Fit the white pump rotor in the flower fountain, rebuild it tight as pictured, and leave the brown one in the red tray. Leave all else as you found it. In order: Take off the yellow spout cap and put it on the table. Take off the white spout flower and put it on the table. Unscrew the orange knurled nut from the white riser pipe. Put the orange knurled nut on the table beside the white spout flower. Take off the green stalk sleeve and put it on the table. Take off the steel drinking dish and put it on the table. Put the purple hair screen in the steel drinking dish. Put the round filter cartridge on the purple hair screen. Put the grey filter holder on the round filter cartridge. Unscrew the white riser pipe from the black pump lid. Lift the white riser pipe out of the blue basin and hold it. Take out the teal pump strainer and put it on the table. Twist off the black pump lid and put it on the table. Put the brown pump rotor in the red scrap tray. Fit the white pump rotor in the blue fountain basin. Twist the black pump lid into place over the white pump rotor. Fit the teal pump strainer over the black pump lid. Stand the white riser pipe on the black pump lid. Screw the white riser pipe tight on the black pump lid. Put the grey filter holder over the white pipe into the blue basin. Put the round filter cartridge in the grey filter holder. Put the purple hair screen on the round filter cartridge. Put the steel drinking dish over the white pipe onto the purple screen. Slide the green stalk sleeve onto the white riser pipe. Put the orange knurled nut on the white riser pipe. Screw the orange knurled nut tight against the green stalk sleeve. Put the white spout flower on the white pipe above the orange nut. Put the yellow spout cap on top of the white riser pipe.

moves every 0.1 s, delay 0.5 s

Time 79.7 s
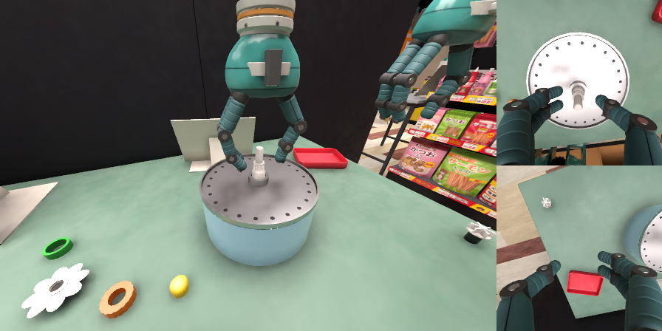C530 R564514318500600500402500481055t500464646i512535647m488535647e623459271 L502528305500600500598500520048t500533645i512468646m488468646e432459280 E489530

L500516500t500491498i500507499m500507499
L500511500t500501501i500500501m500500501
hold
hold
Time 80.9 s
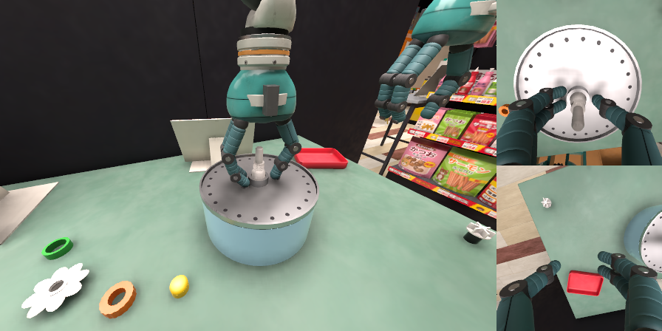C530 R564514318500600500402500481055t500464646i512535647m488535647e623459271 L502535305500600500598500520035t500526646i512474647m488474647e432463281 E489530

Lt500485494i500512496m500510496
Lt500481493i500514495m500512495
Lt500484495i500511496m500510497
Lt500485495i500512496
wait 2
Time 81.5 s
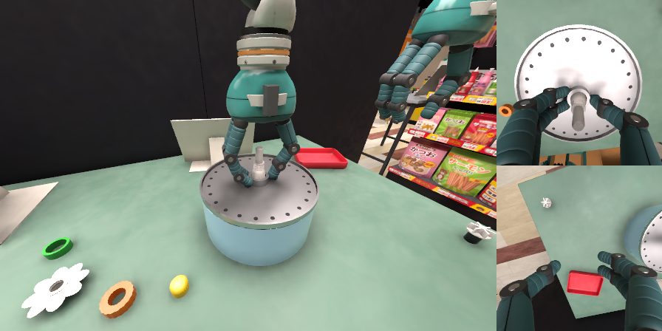C530 R564514318500600500402500481055t500464646i512535647m488535647e623459271 L502535305500600500598500520027t500523645i512478647m488479647e432463281 E489530

L500490500
L500480500
L500472500
L500468500t500485495i500513496m500511497
L498466501t500482493i500515495m500513495
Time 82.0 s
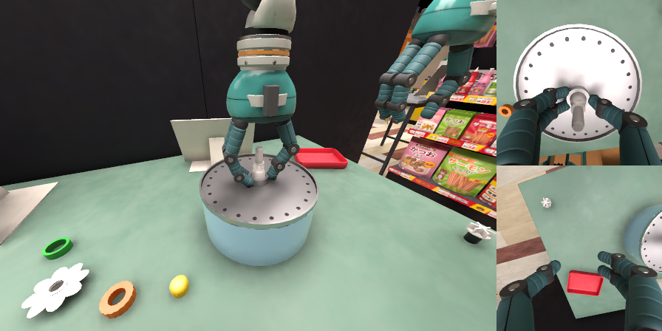C530 R564514318500600500402500481055t500464646i512535647m488535647e623459271 L502535305500600500598500520025t500522645i512479646m488480646e432463281 E489530

L494468501t500480492i500516494m500514495
L479477502i500517494m500515495
L462486504
L452496505t500480492
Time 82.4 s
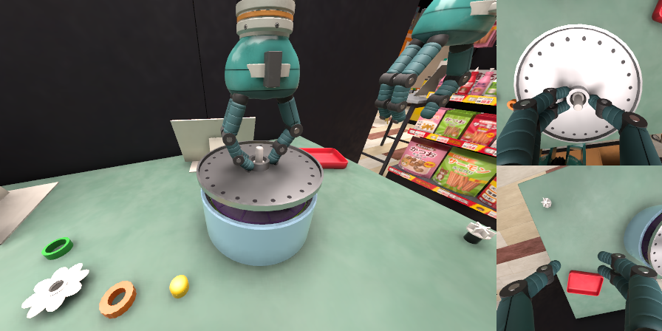C530 R564514318500600500402500481055t500464646i512535647m488535647e623459271 L502526305500600500598500520025t500521645i512479646m488480646e432459280 E489530

L450502506
L451508506
L452513506
L453518505
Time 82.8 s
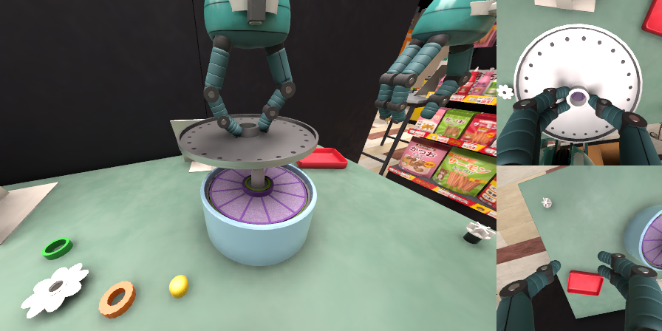C530 R564514318500600500402500481055t500464646i512535647m488535647e623459271 L496514306500600500598500520025t500521645i512479646m488480646e427452279 E489530

L455523505e472508485
L460529504
L466534503500501501500
L473540503
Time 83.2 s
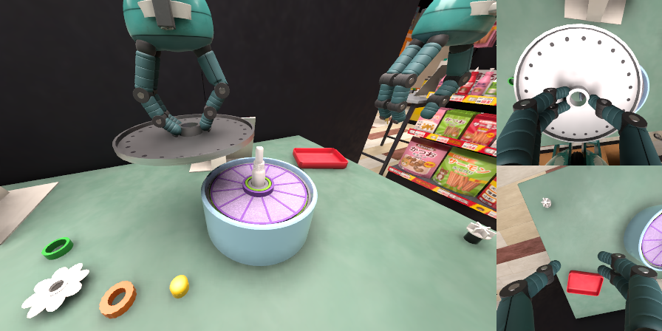C530 R564514318500600500402500481055t500464646i512535647m488535647e623459271 L474516308501600500598499520025t500521645i512479646m488480646e410452273 E489530

L480544503
L488543501
L495538500
L499531500
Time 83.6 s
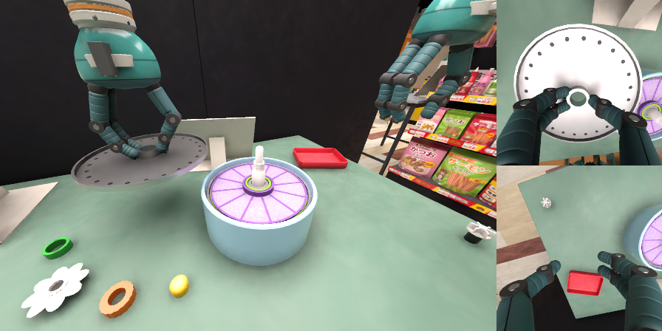C530 R564514318500600500402500481055t500464646i512535647m488535647e623459271 L455528310501600500598500520025t500521645i512479646m488480646e396457266 E489530

L500525500
L500518499
L500511499
L500505500
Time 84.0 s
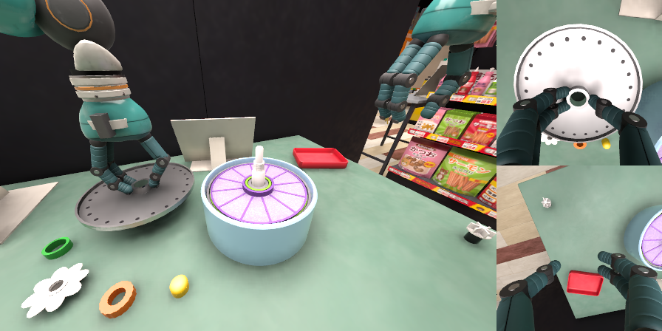C530 R564514318500600500402500481055t500464646i512535647m488535647e623458271 L447546311500600500598500519025t500521645i512479646m488480646e393466264 E489530

hold
L500502500
hold
L500500500
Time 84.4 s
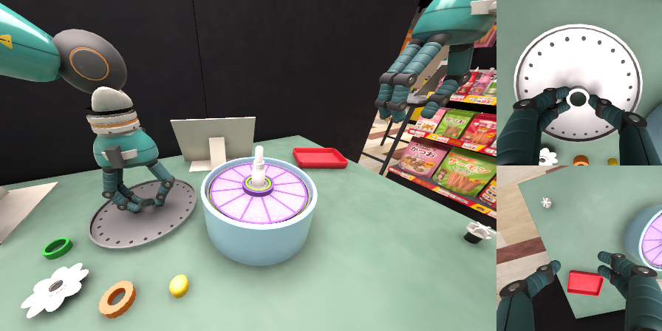C530 R564514318500600500402500481055t500464646i512535647m488535647e623458271 L447557311500600500598500519025t500521645i512479646m488480646e394473264 E489530

hold
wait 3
L500500500
hold
hold
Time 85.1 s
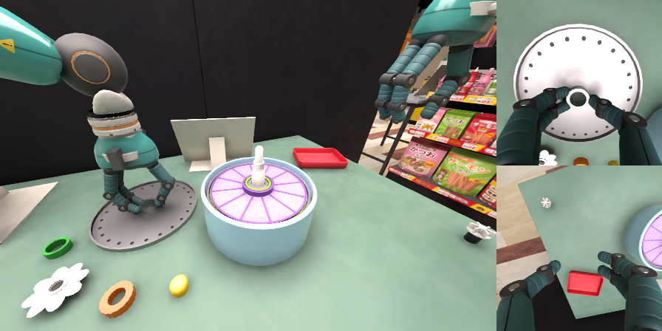C530 R564514318500600500402500481055t500464646i512535647m488535647e623459271 L447557311500600500598500519025t500521645i512479646m488480646e394474265 E489530

Lt500481492m500514495
Lt500491497i500508498m500507498
Lt500501500i500500501m500499500
Lt500502500i500498500m500498500
Lt500502500i500497500m500497500
Lt500503500i500496500m500497500
Lt500505500i500494500m500494500
Li500494500
Li500494500
hold
Lt500501500
L500495500
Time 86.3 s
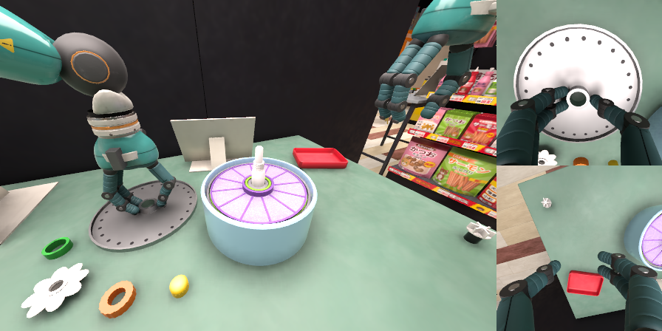C530 R564514318500600500402500481055t500464646i512535647m488535647e623458271 L447557311500600500598500519032t500525645i512475647m488476646e394473264 E489530

L500486500t500502500i500498500m500498500
L503475500t500510500i500492500m500490500
L508465499t500514500i500488500m500486500
L517460499
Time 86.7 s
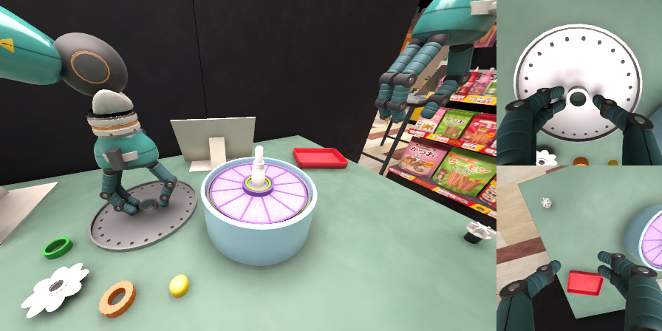C530 R564514318500600500402500481055t500464646i512535647m488535647e623459271 L447557311500600500598500519041t500529645i512470647m488472646e394474264 E489530

L526460498t500507500
L534462496m500497500
L538465495
L541467496
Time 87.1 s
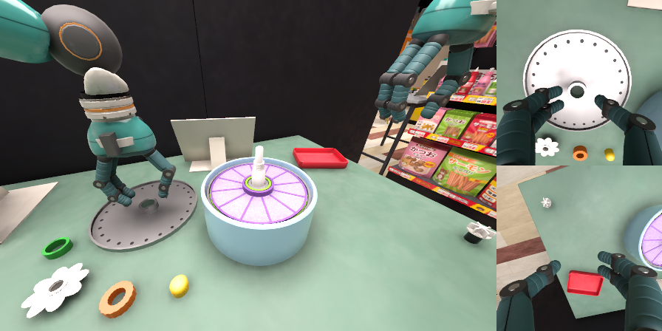C530 R564514318500600500402500481055t500464646i512535647m488535647e623458271 L448549311500600500598500519051t500534645i512465647m488467647e393470264 E489530

L543470496
L545473495
L546477495e535485513
L548481495
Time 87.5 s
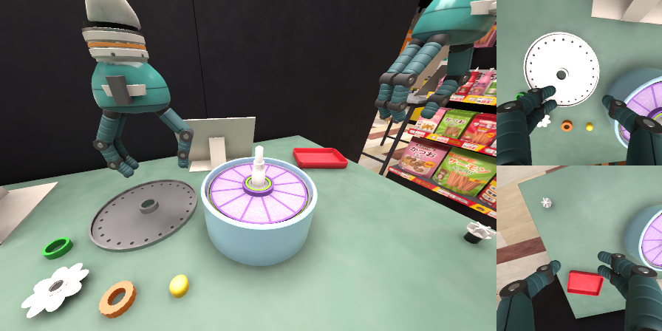C530 R564514318500600500402500481055t500464646i512535647m488535647e623459271 L460531310500600500598500519068t500543645i512458647m488458647e398462268 E489530

L550486494500500499500
L543499495
L529516497
L515528498
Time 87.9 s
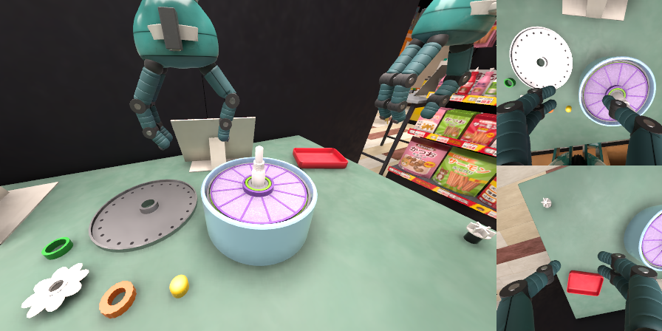C530 R564514318500600500402500481055t500464646i512535647m488535647e623459271 L480518308499600500598500519069t500544645i512457647m488458647e410456274 E489530

L506532499
L501530500
L500524500
L499515500
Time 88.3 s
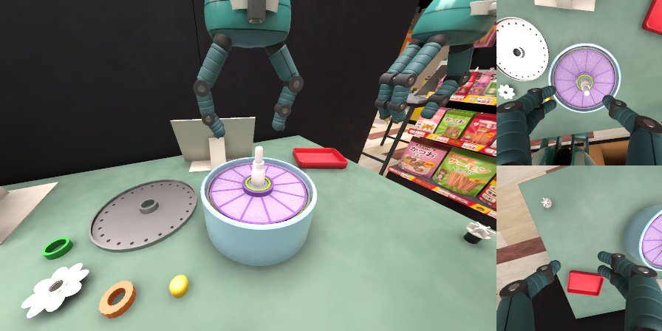C530 R564514318500600500402500481055t500464646i512535647m488535647e623459271 L499516305500600500598500519069t500544645i512457647m488458647e428453279 E489530

hold
hold
L500501500t500499500i500501500m500501500
L501506500t500498500i500502500m500502500
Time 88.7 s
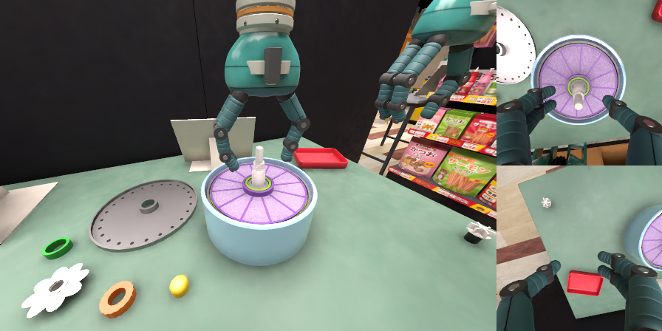C530 R564514318500600500402500481055t500464646i512535647m488535647e623459271 L502529305500600500598500519069t500544645i512457647m488458647e432460280 E489530

L501512500t500494500i500505500m500505500
L500514500t500498500i500501500m500501500
L500514500t500494500i500505500m500505500
L500511500t500501500i500501500m500499500
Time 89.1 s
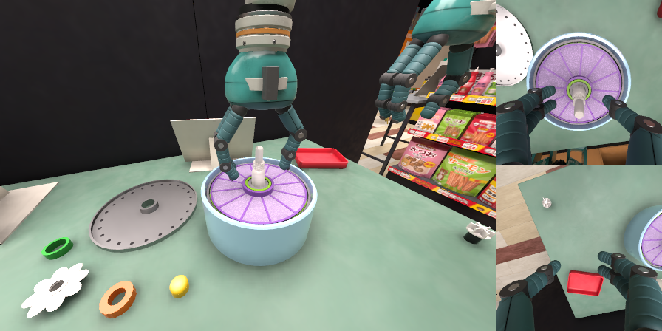C530 R564514318500600500402500481055t500464646i512535647m488535647e623459271 L502531305500600500598500519069t500544645i512457647m488458647e432462281 E489530

L500508500i500499500m500499500
L500504500i500499500
Li500499500
Li500499500
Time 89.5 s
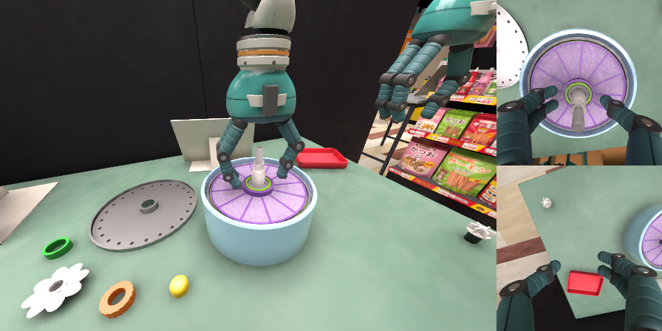C530 R564514318500600500402500481055t500464646i512535647m488535647e623459271 L502536305500600500598500519062t500540645i512460647m488461647e432464281 E489530

Lt500495500i500505500m500505500
hold
Lt500495500
Lt500495500i500505500m500505500
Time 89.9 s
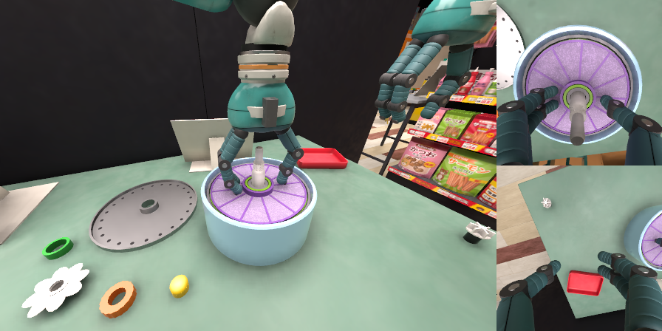C530 R564514318500600500402500481055t500464646i512535647m488535647e623459271 L502539305500600500598500519062t500540645i512461646m488461646e433466281 E489530

Lt500495500
Lt500501500i500505500m500505500
Lt500501500
Li500504501m500504501
Li500504501m500504501
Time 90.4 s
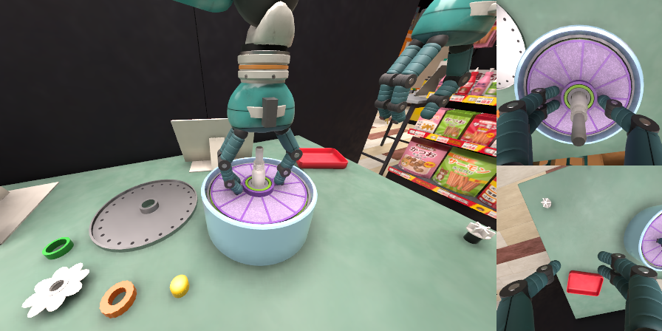C530 R564514318500600500402500481055t500464646i512535647m488535647e623459271 L502539305499600500598501519056t500536645i512463646m488463646e433466281 E489530

Li500504501m500504501
Li500505500m500505500
Li500505500m500505500
Li500501500m500501500
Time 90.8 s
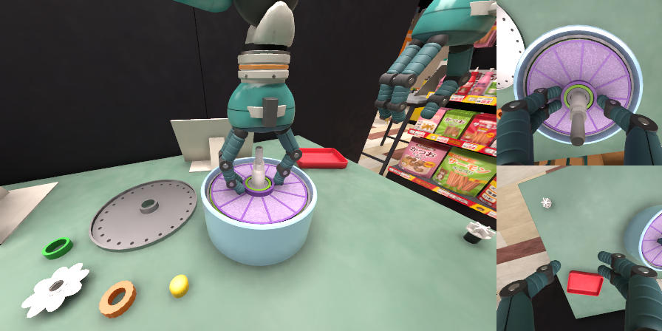C530 R564514318500600500402500481055t500464646i512535647m488535647e623459271 L502539305500600500598500519051t500535646i512467646m488467646e433466281 E489530

Lt500495499i500503499m500503499
Lt500490498i500506499m500506499
Lt500487497i500509498m500508498
Lt500489498
Lt500489498m500509498
hold
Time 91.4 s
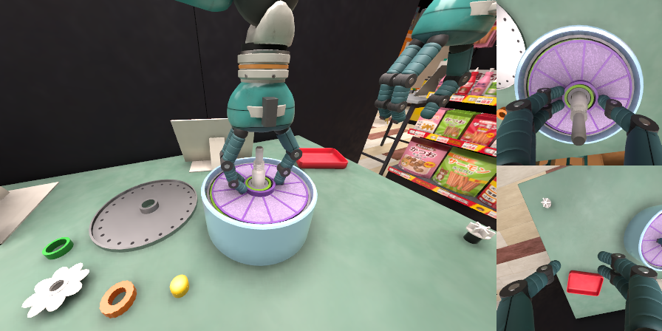C530 R564514318500600500402500481055t500464646i512535647m488535647e623459271 L502539305500600500598500519048t500536645i512470646m488470646e433466281 E489530

Lm500508499
hold
L500497500
L500488500
L500477501
L500470500
L500467500
L500466500
L494469501
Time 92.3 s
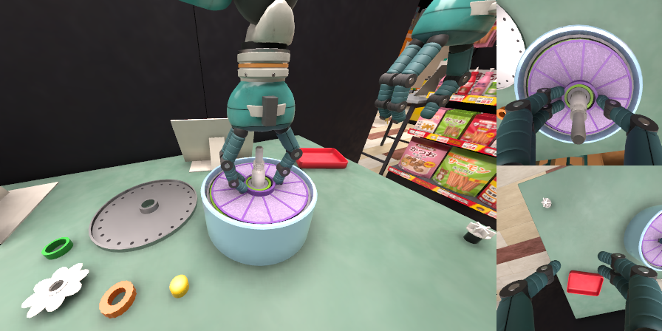C530 R564514318500600500402500481055t500464646i512535647m488535647e623459271 L502538305500600500598500519046t500534645i512471646m488471646e433466281 E489530

L482474502
L468483503
L457494505
L451504506
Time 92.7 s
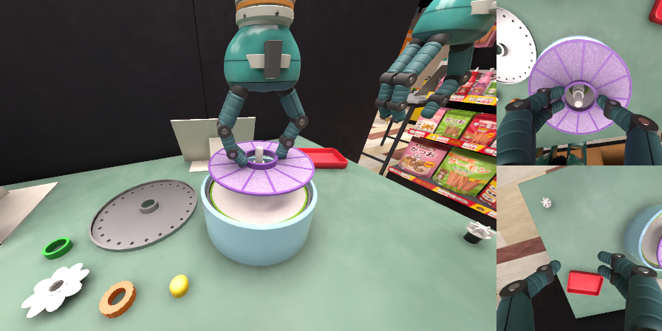C530 R564514318500600500402500481055t500464646i512535647m488535647e623458271 L502524305500600500598500519046t500534645i512471646m488471646e431459280 E489530

L450510506
L451515505e464504485
L453519505499499501500
L455524504
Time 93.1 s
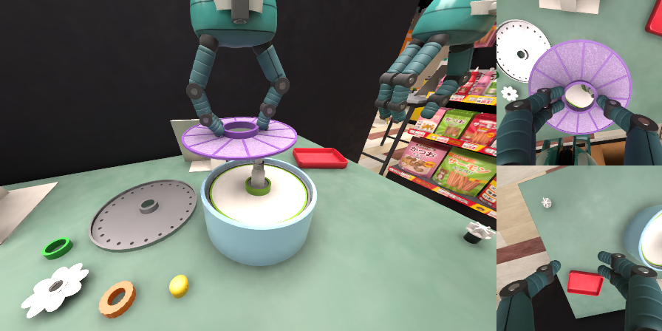C530 R564514318500600500402500481055t500464646i512535647m488535647e623459271 L492514306500600501598499519046t500534645i512471646m488471646e424453278 E489530

L458529504
L463534504
L469540503
L477543502
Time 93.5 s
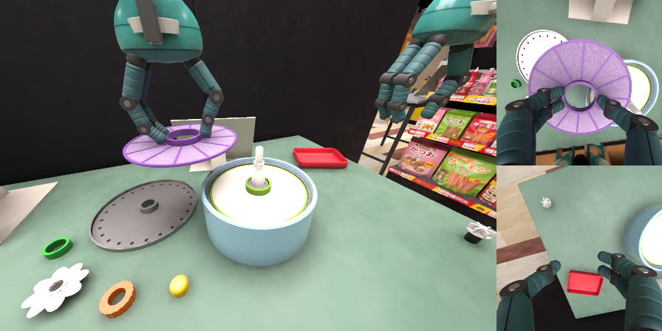C530 R564514318500600500402500481055t500464646i512535647m488535647e623458271 L470519309500600500598500519046t500534645i512471646m488471646e407454272 E489530

L485544502
L492539501
L497531500
L499521500
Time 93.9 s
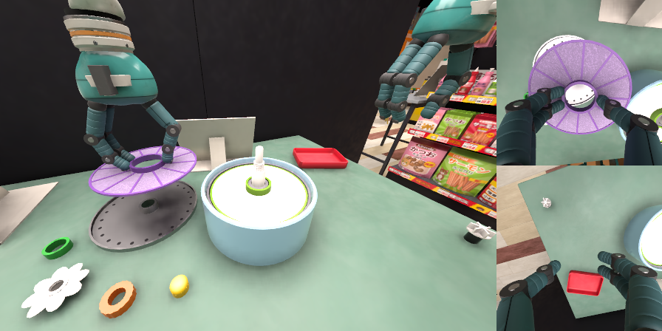C530 R564514318500600500402500481055t500464646i512535647m488535647e623458271 L452533310500600499598500520046t500534645i512471646m488471646e395461266 E489530

L500515499
L500509500
L500504500
hold
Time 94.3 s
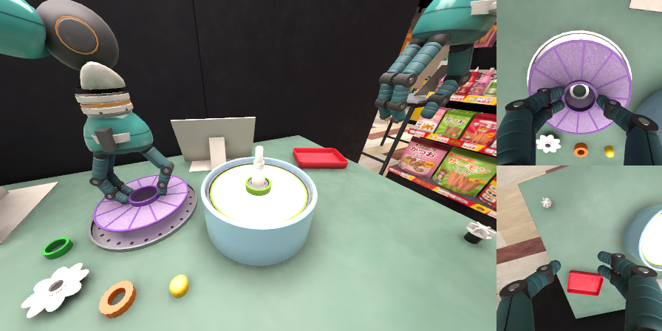C530 R564514318500600500402500481055t500464646i512535647m488535647e623458271 L446551311500600499598500520046t500534645i512471646m488471646e393470264 E489530

hold
L500500500
hold
hold
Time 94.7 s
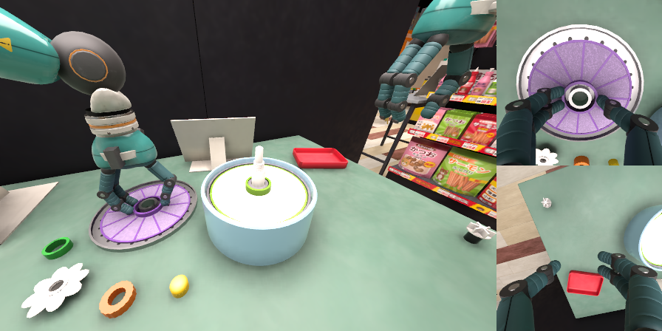C530 R564514318500600500402500481055t500464646i512535647m488535647e623458271 L446557311500600500598500520046t500534645i512471646m488471646e393474264 E489530

hold
Lt500493499i500505499m500505499
Lt500499500i500501500m500501500
Lt500501500i500499500m500499500
Lt500502500i500497500m500497500
Lt500503500i500496500m500496500
Lt500505500i500492500m500492500
Lm500491500
Lt500501500m500491500
hold
Lm500496500
